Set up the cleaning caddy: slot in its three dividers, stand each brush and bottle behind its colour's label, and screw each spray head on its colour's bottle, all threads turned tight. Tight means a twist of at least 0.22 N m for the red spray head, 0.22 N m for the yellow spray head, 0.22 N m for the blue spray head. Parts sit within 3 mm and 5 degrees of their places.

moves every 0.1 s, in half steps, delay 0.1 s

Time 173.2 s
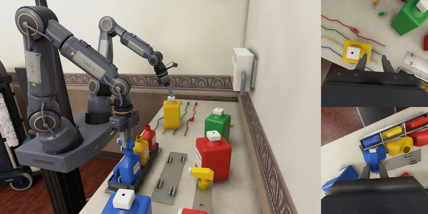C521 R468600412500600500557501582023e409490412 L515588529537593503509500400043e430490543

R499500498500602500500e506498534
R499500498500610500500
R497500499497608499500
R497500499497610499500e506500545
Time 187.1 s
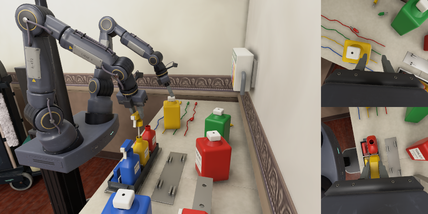C521 R476586442513594531594499465023e403487426 L515588529537593503509500400043e430490543

R497540499488500502500
R499520496
R497506497
R497502497
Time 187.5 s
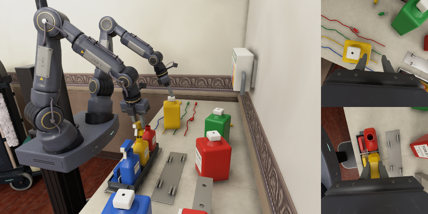C521 R476596443510597522594498465023e409489433 L515588530537593503509500400043e430490543

hold
hold
hold
R497500499500502500500
R497502497
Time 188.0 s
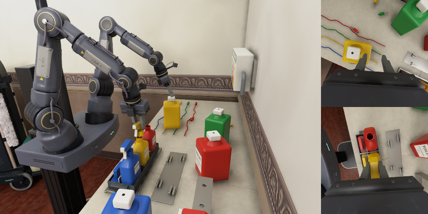C521 R476596442510597522594498465023e410489433 L515588530537593503509500400043e430490543

R495504498
R496504500
R497504497
R498502494
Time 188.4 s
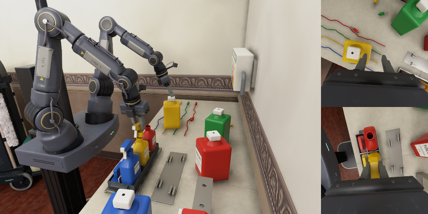C521 R476597442510597522593498464023e410490433 L515588529537593503509500400043e430490543

R497500492
R495498493
R495498491
R497500492504500499500
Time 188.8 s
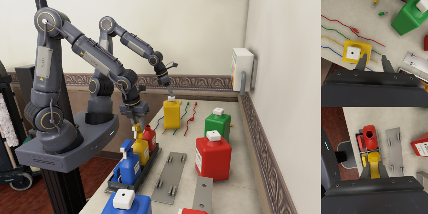C521 R476598441510597522593498464023e410489432 L515588529537593503509500400043e430490543

R497502492510500498500
R496502495516500496500
R496502495518500496500
R496502495518500496500
